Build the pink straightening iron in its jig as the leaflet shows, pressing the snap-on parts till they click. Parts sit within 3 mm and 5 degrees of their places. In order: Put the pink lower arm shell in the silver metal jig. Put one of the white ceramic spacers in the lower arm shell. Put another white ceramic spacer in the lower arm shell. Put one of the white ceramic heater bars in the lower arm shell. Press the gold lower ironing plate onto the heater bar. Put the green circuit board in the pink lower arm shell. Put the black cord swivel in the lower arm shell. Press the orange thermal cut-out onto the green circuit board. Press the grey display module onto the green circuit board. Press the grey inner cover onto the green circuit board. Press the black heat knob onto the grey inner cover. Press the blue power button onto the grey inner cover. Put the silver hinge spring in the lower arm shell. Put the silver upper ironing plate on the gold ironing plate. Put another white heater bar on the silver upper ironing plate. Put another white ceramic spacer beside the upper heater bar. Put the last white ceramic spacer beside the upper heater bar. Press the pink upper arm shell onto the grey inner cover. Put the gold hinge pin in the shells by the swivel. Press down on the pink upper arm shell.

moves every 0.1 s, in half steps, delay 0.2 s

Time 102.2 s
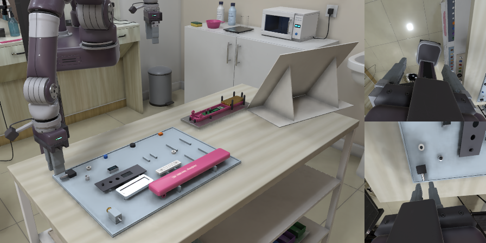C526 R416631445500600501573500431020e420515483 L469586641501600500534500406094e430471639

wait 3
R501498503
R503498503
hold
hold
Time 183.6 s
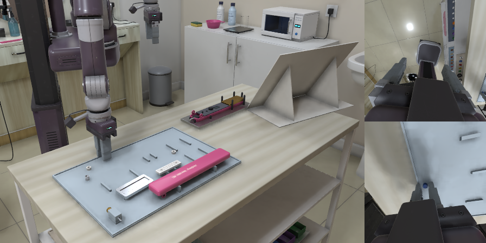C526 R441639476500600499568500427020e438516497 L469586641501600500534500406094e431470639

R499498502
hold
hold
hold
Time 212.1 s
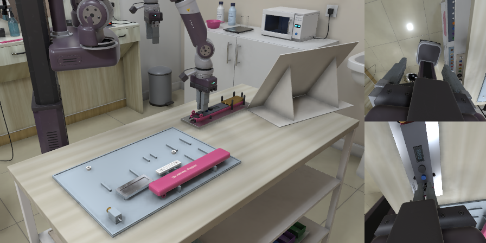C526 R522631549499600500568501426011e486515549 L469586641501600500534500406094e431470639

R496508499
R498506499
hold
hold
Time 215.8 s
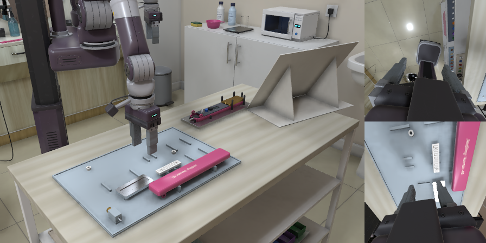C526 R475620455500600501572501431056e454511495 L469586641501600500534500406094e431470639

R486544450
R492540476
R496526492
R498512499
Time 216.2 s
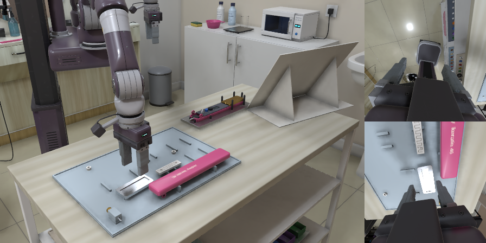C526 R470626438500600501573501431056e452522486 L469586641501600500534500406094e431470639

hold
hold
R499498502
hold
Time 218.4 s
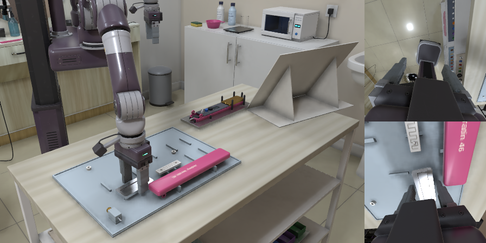C526 R470638437500600499573500431056e453531483 L469586641501600500534500406094e431470639

R497498501500500500460
R497498501500500500460
R500498500500500500460
R500498500500500500490
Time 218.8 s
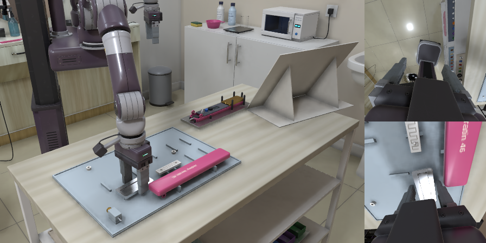C526 R470638437500600500573500431045e453531483 L469586641501600500534500406094e431470639

R499498502500500500490
R499498502500500500490
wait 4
R497484501
R497466501
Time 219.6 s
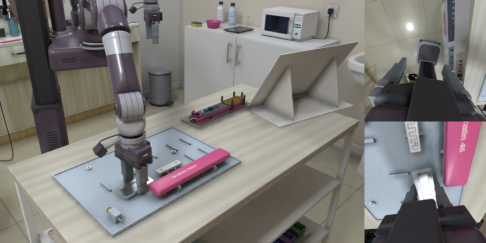C526 R470638437499600500573500431045e453531483 L469586641501600500534500406094e431470639

R499438504
R501418513
R509428544
R518452577
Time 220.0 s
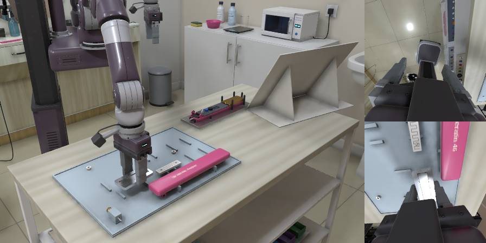C526 R470626438500600499573500431045e452521486 L469586641501600500534500406094e431470639

R523476600502502501500e513454558 Le502500501
R524490607
R525496610
R525498612
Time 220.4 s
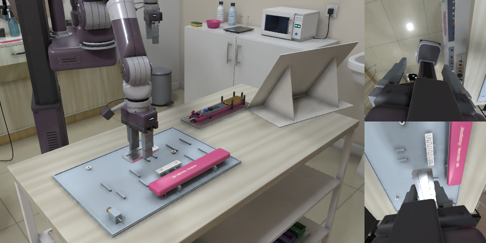C526 R475620457499600499572500431045e455510498 L469586641501600500534500406094e431470639

R524498609503502499500
R523498611
R523498611
R524498609
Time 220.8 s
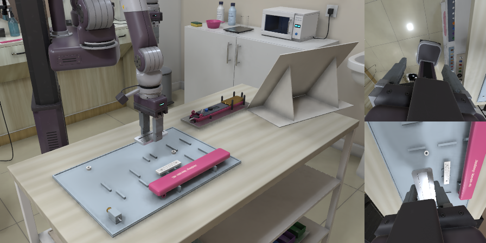C526 R480620477500600499571500430045e457505507 L469586641501600500534500406094e431470639

R528498609500502500500
R532498608
R538498604
R546498600
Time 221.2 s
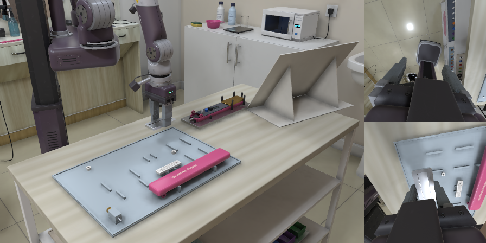C526 R487620503499600498571499429045e463500522 L469586641501600500534500406094e431470639

R554498597503502499500
R561498593
R567500589
R571500584503502499500
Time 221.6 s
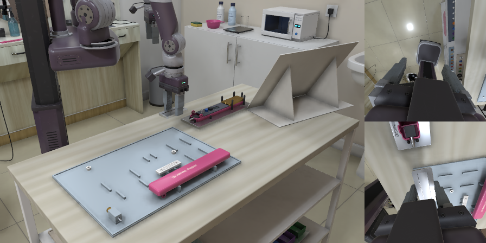C526 R499620523499600498570499428045e470500534 L469586641501600500534500406094e431470639

R576498582
R580498579
R580498577503502497500
R578500576
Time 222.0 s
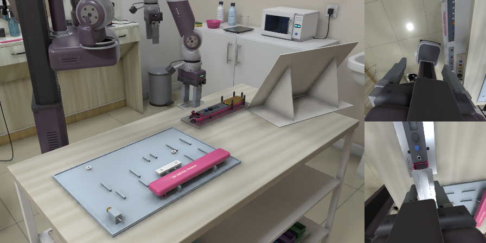C526 R515620541499600498569499428045e479504545 L469586641501600500534500406094e431470639

R580500579
R580498579
R582498577501502498500
R580500577
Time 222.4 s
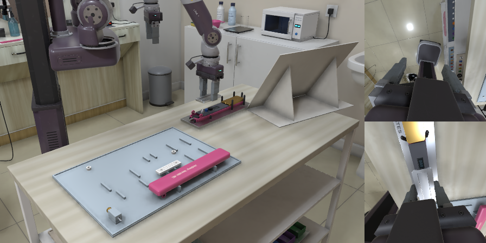C526 R532620557499600499568500427045e487510554 L469586641501600500534500406094e431470639

R580500579
R577500575
R563512562
R547524545501502498500e530556524
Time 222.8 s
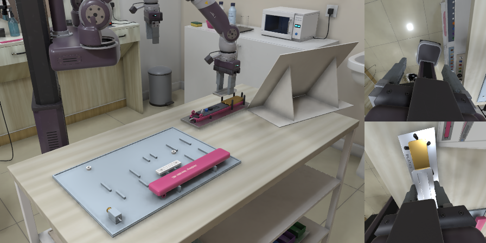C526 R547620571499600499568500426045e493518560 L469586641501600500534500406094e431470639

R524526526e522538515
R509520510e514518507 Le499502502
R501510503
hold
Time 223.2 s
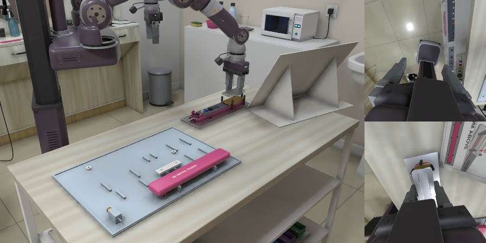C526 R556625579499600499567500426045e500529566 L469587641501600500534500406094e431470639

hold
hold
hold
hold
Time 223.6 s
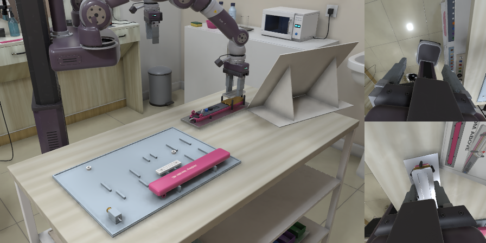C526 R556626579500600499567499426045e500529566 L469586641501600500534500406094e431470639

R496498499
hold
R496498499
hold
hold
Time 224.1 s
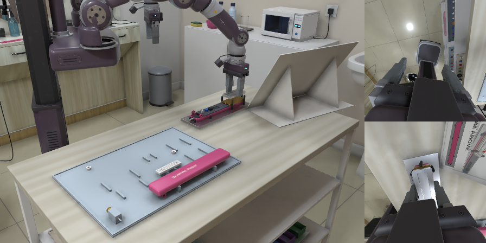C526 R556626579500600499567500426045e500529566 L469586641501600500534500406094e431470639

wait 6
R497504501
R495512502
R495516502
R497516501
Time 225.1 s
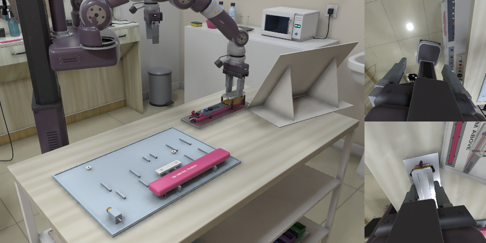C526 R555627579500600499567500426045e500530566 L469586641501600500534500406094e431470639

R498516499
R498514499
R500510500
R497506501
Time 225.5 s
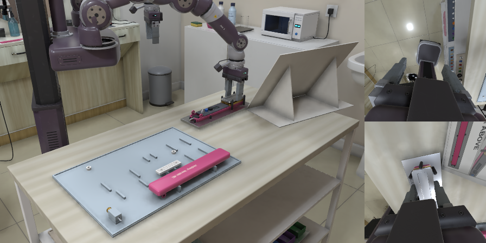C526 R555631579500600499567500426045e501532566 L469586641501600500534500406094e431470639

R496502500500500500500
hold
hold
R496502499500500500510
R496502499500500500508
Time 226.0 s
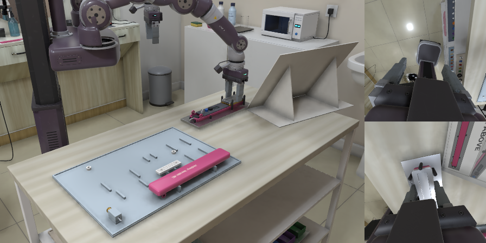C526 R556632580500600500567500426045e501534566 L469586641501600500534500406094e431470639

hold
hold
hold
hold
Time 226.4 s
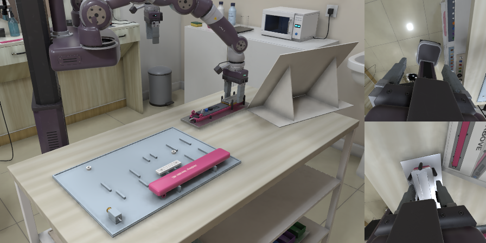C526 R556632579500600500567500426055e501534566 L469587641501600500534500406094e431470639

R497498501
hold
hold
R498486499
R496470499
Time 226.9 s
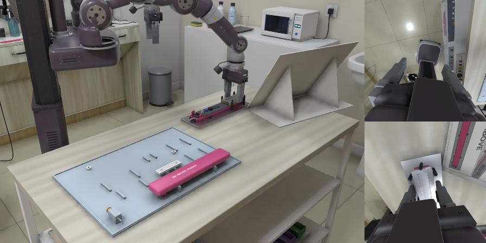C526 R555632580500600500567500426053e501534566 L469586641501600500534500406094e431470639

R486446491
R474434478
R450450456
R430476436
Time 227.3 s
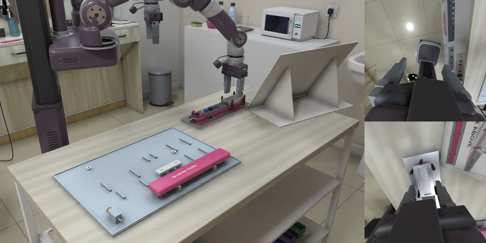C526 R553623577501600500567499426053e499524565 L469587641501600500534500406094e431470639

R420492428
R419496425
R419498425
R418498427
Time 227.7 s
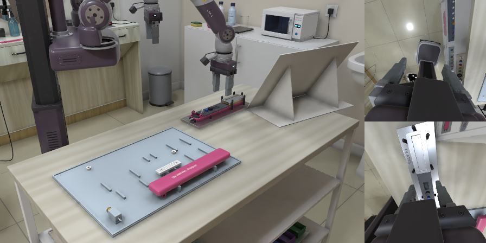C526 R538620563501600500567499426053e491511557 L469586641501600500534500406094e431470639

R418498427
R418498427
R418498427
R419498425499498502500
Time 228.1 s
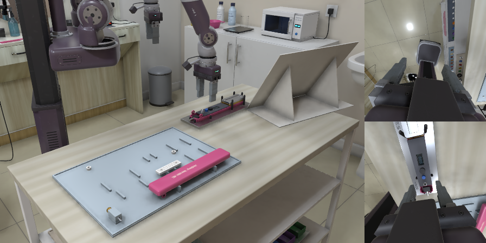C526 R521620547501600500567500426053e484504548 L469586641501600500534500406094e431470639

R419498425
R422498424
R427498422
R433498416
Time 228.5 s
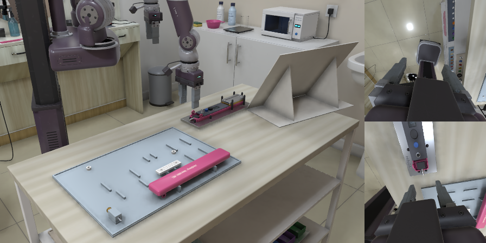C526 R505620531501600501568500426053e477499537 L469586641501600500534500406094e431470639

R444500409
R453500402
R467498398
R479498396497500501476
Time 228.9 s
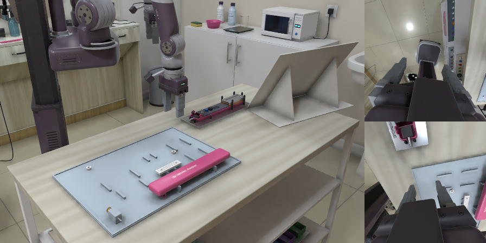C526 R494620514501600501568500426053e472498528 L469586641501600500534500406094e431470639

R488500393
R495500392
R502500392
R504500393
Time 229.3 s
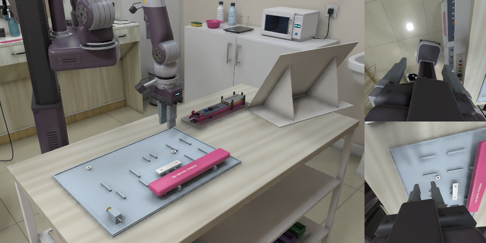C526 R491620489500600501568501426029e467502511 L469586641501600500534500406094e431470639

R503502394
R503508399
R501526422
R500540453
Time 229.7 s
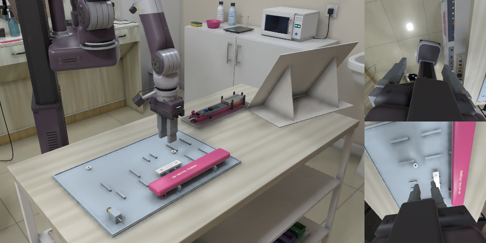C526 R492621466500600501568501426029e466509500 L469586641501600500534500406094e431470639

R499536478
R498524493
R498510499
hold
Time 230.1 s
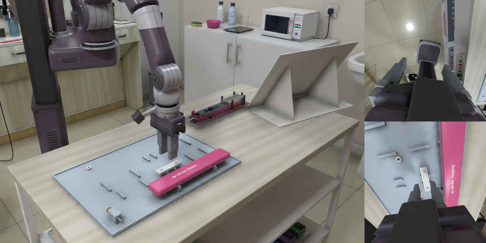C526 R492628460500600500568501426029e467516495 L469586641501600500534500406094e431470639

hold
hold
hold
R497512501
R499524502
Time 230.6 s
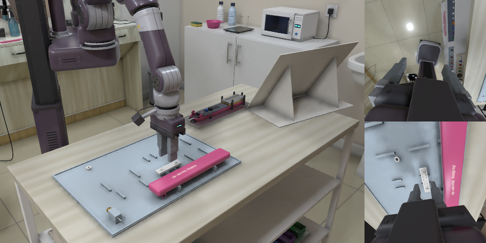C526 R492629460500600500568500426029e467517495 L469586641501600500534500406094e431470639

R500530500
R500530500
R499524502
R499514502
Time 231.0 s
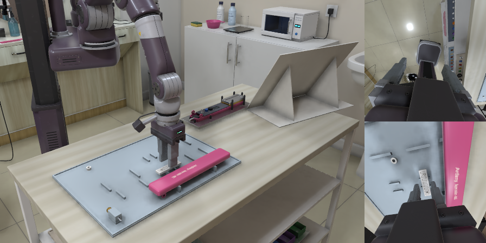C526 R492634460500600500568500426029e468521494 L469586641501600500534500406094e431470639

R497504501
hold
hold
R499498502500500500471
hold
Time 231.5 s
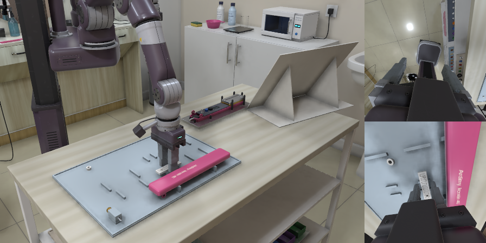C526 R492637460500600500568500426029e468524493 L469586641501600500534500406094e431470639

hold
R497498501
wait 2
R497484501
R499468502
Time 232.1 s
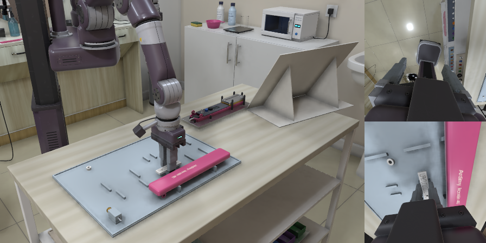C526 R492637460500600500568500426019e468524493 L469586641501600500534500406094e431470639

R499442504
R498422512
R497430544
R495452577
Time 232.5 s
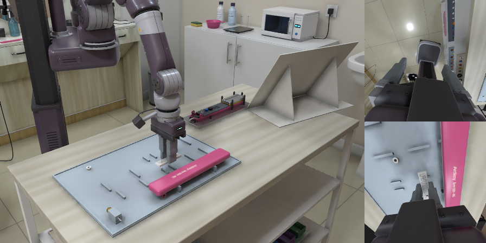C526 R492629460500600499568499426019e467518494 L469586641501600500534500406094e431470639

R491476599e496458556 Le502500501
R492490608
R491498610
R491498610
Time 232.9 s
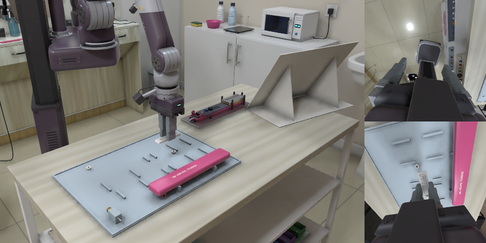C526 R491620477500600499568499426019e466506504 L469586641501600500534500406094e431470639

R498498610
R504498610
R515498608
R525498605
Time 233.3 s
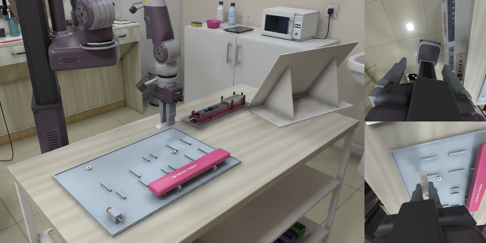C526 R491620502500600499568499426019e468499520 L469586641501600500534500406094e431470639

R537498601
R548500595
R559500588
R569500583
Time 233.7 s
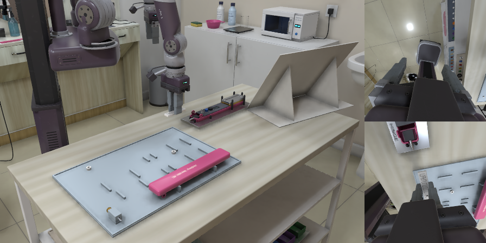C526 R499620524499600499568500426019e474499533 L469586641501600500534500406094e431470639

R573500578
R576500577
R578498576
R577498575
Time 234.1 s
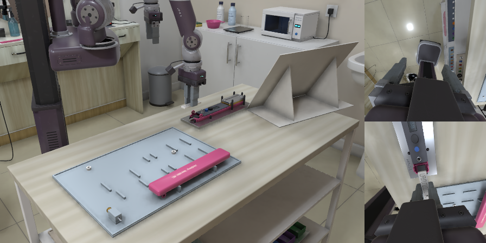C526 R513620539499600499568500426019e480501542 L469586641501600500534500406094e431470639

R577500575
R578500576
R578500576
R579500574501502498500
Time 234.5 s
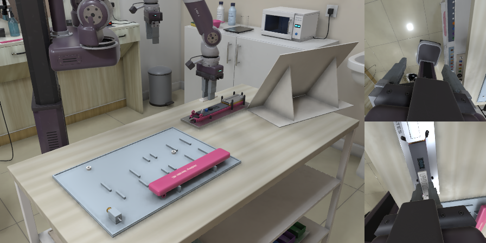C526 R532620557499600499568500426019e489508554 L469586641501600500534500406094e431470639

R578500576
R575500573
R563508562
R547518545
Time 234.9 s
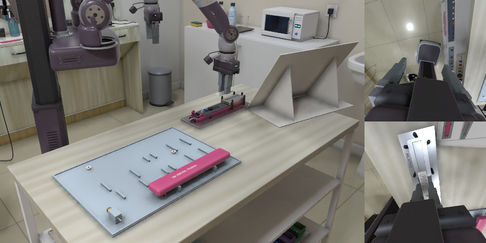C526 R548620573499600499567500426019e497518562 L469586641501600500534500406094e431470639

R526520527
R509518510
R501510503
hold
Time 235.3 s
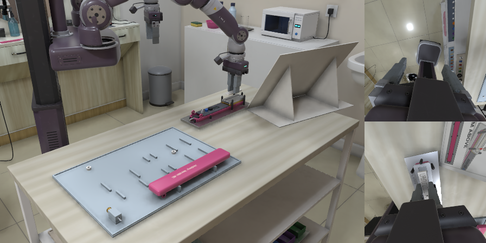C526 R555624579500600500567500426019e500526566 L469587641501600500534500406094e431470639

hold
hold
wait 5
R498508499
R496518499
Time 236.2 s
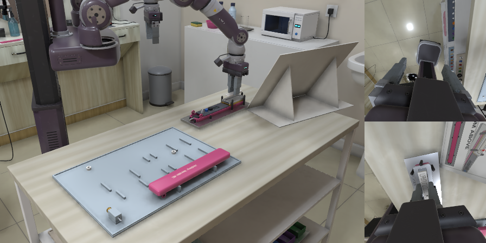C526 R555625579500600500567500426019e500528566 L469586641501600500534500406094e431470639

R496522499
R498518499
R497512501
R497508501
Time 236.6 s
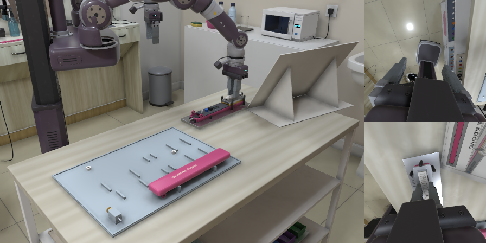C526 R555629579500600500567500426019e501531566 L469586641501600500534500406094e431470639

hold
R496502499
hold
hold
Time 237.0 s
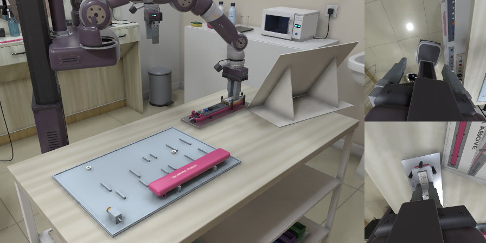C526 R555630579500600500567500426019e501532566 L469586641501600500534500406094e431470639

hold
R496502499500500500510
R496502499500500500507
hold
hold
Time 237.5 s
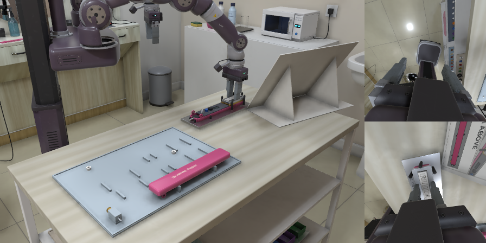C526 R555630579500600500567500426028e501532566 L469587641501600500534500406094e431470639

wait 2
R498490499
R494474498
R481452487
R464442470
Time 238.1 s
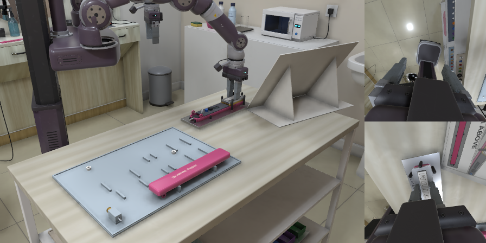C526 R555629579500600500567500426026e501531566 L469587641501600500534500406094e431470639

R444458449
R428482435
R420494428
R421496426
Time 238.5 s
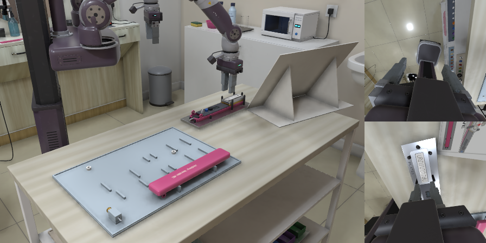C526 R545620569501600500567500426026e495515560 L469586641501600500534500406094e431470639

R419498425499498502500
R418498427e465470457
R418498427e462474458
R418496427e464474459
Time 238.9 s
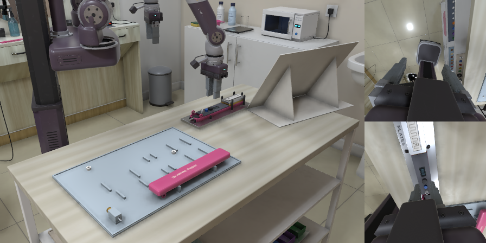C526 R528620553501600501568500426026e487506551 L469587641501600500534500406094e431470639

R418496427e465478457
R420498428
R420498428
R418498427
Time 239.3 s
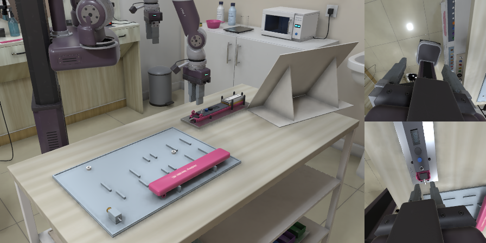C526 R513620540501600501568500426026e481502544 L469587641501600500534500406094e431470639

R424498423
R432498417
R449498408
R464500401499500502497
